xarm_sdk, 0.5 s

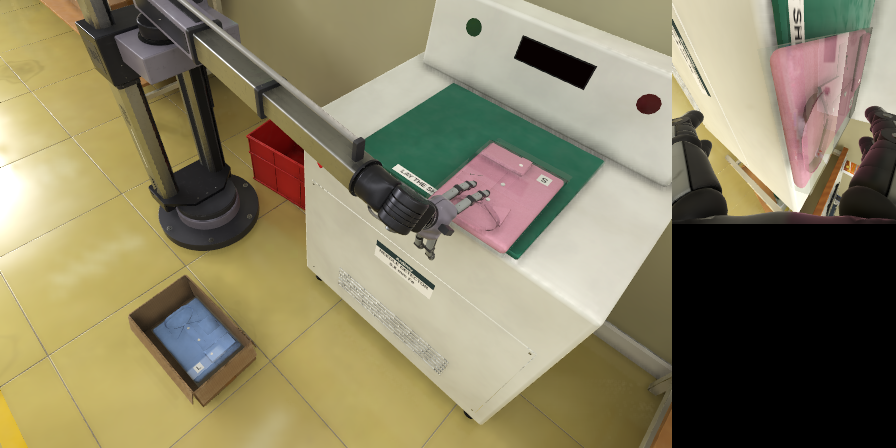R 1143 84 880, 12 75 -65, 10 64 76, 126, tips 18 -92 135, 18 92 135, -18 94 134, -18 -93 134. Camera 1370 -555 1611, -43 46 -78, 70 71 4
arm.set_servo_cartesian([1142.8, 83.7, 880.2, 130.4, 0.0, 171.0])
arm.set_gripper_position(850)
arm.move_thumb(18.5, -91.8, 134.9)
arm.move_index(18.4, 91.9, 135.1)
arm.move_middle(-18.4, 94.0, 134.0)
arm.move_ring(-18.4, -93.1, 134.4)

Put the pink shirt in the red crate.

arm.set_servo_cartesian([1141.9, 100.1, 895.3, 126.2, 0.0, 171.7])
arm.move_thumb(18.4, -83.4, 141.0)
arm.move_index(18.4, 81.4, 142.4)
arm.move_middle(-18.4, 85.5, 139.9)
arm.move_ring(-18.4, -84.7, 140.0)
